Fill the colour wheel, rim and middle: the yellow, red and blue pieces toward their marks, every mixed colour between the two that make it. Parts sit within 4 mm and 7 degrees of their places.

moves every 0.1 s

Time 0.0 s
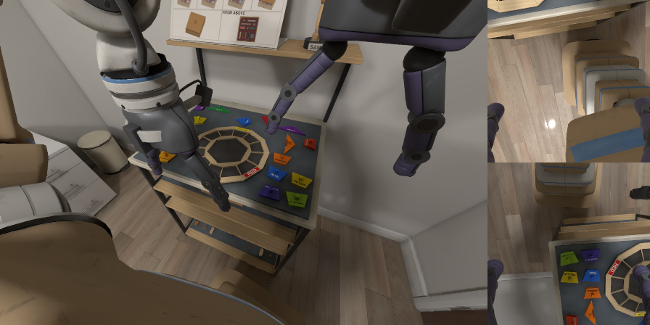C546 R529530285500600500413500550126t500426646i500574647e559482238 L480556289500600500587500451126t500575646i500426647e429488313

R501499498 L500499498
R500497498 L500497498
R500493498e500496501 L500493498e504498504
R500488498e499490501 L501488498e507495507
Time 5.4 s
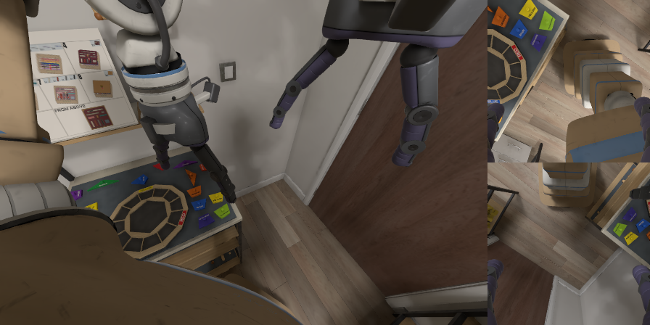C546 R531530289500600500413500550126t500426646i500574647e561483241 L482556293500600500587500451126t500575646i500426647e433490317

B498503485
hold
hold
hold
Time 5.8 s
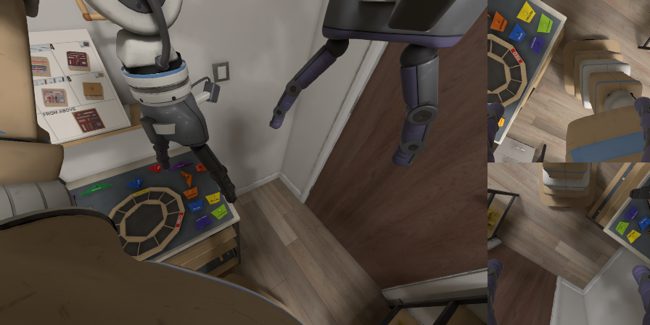C546 R531530289500600500413500550126t500426646i500574647e561483241 L482556293500600500587500451126t500575646i500426647e433490317

hold
L498499502500492501500t500492500i500508500e493497496
L494499508499483502500t500488500i500512500e487494491
L490499513498473503500t500489500i500511500e482492487
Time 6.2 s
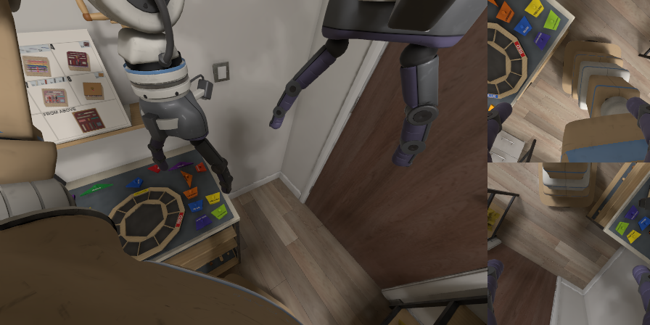C546 R531530289500600500413500550126t500426646i500574647e561483241 L480556296498600498594501466112t500565646i500436647e430489316

L488499517498466504500t500492500i500511500e483490485
L489502517499467505500t500494500i500511500e488491486
L491509515499471505500t500495500i500511500e493495491
L491525513500473505500t500494500i500511500e497504503
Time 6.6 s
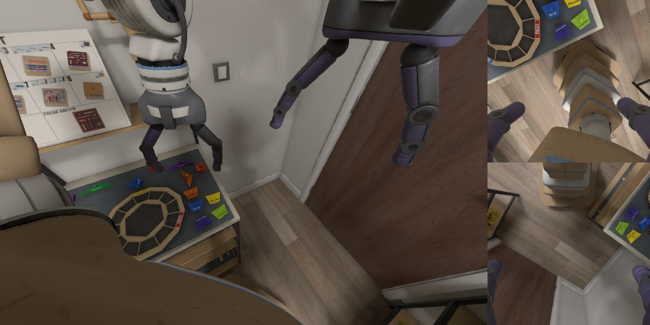C546 R531530289500600500413500550126t500426646i500574647e561483241 L475560304493600493599508513091t500556646i500449647e425486311

L491541514501472505500t500493500i500511500e501515517
L490552516501470505500t500492500i500511500
L489557517501468506500t500492500i500511500
L488560517502466507500t500492500i500512500
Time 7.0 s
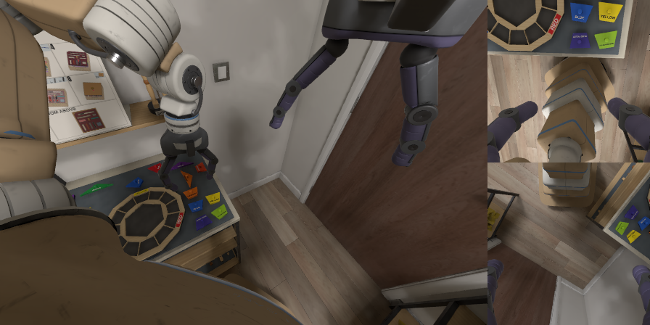C546 R531530289500600500413500549126t500426646i500574647e561483241 L470584311488599488581517556068t500546646i500462647e426496320

L488560517503466507500t500492500i500512500e509536526
L489559517503467507500t500493500i500512500e510536522
L488560517504467508500t500489500i500506500e510540521
L488559518504467508500t500488500i500505500e508545519
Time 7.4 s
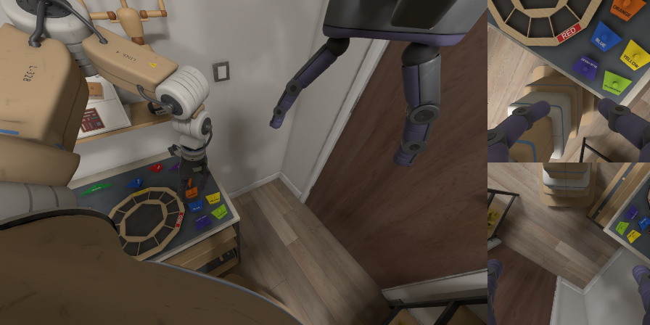C546 R531530289500600500413500550126t500426646i500574647e561483241 L465610319482597484542522588044t500535647i500474647e431512330

L489559518505467508500t500488500
L488560518505467509500t500496499i500509498
L489556517505469509500t500488496i500520493
L491546515505473508500t500497500i500499500e507539506
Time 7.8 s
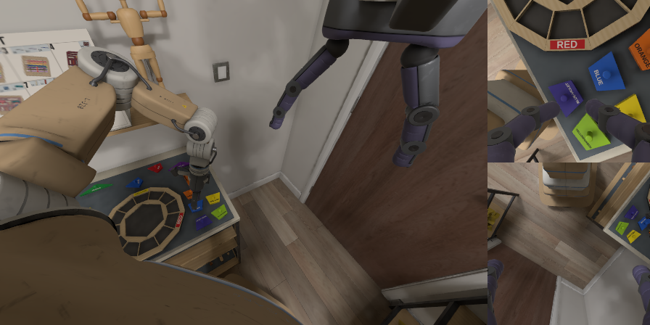C546 R531530289500600500413500549126t500426646i500574647e561483240 L460635327477595479493520598018t500522644i500487643e435531336

L492535513506476507500e505532503
L491518514506475508500
L490507516506471509500
L491503515506472509500
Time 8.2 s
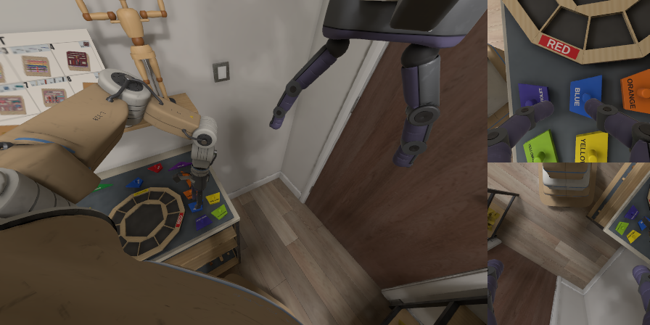C546 R531530289500600500413500549126t500426646i500574647e561483240 L456643334474594477454509588031t500524646i500477646e437540336

L492504513505476509500
L495505509504484506500
L497504503503491503500
L499501500
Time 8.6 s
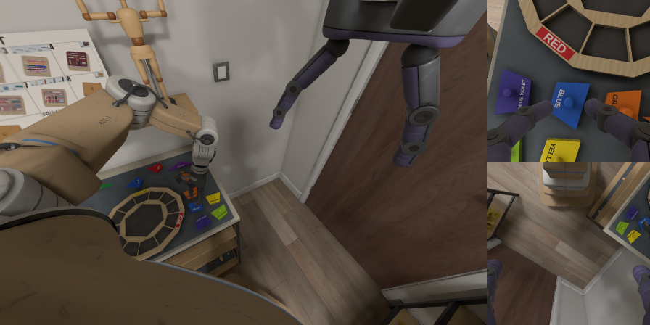C546 R531530289500600500413500549126t500426646i500574647e561483240 L453645337472593475435501576031t500524646i500477647e439543336

hold
hold
L500499499500500501500
hold
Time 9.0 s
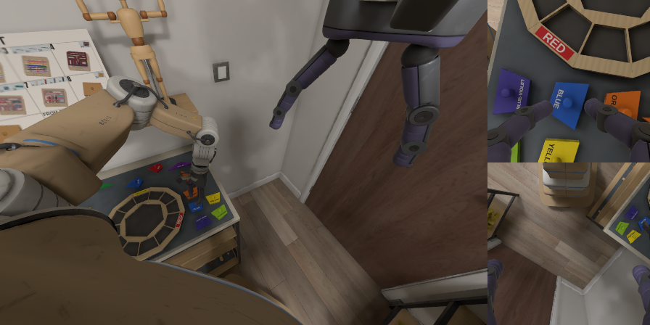C546 R531530289500600500413500549126t500426646i500574647e561483240 L453646338471593476435500576031t500524646i500477647e439543336

hold
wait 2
L501497497
L501496497
hold
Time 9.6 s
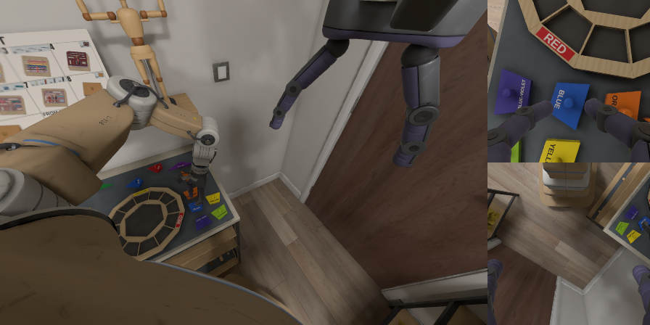C546 R531530289500600500413500549126t500426646i500574647e561483240 L453645337471593476435500576031t500524646i500477647e439543336

hold
L500509497t500496500i500503500
L500519497500500499500t500494500i500505500
L500518498
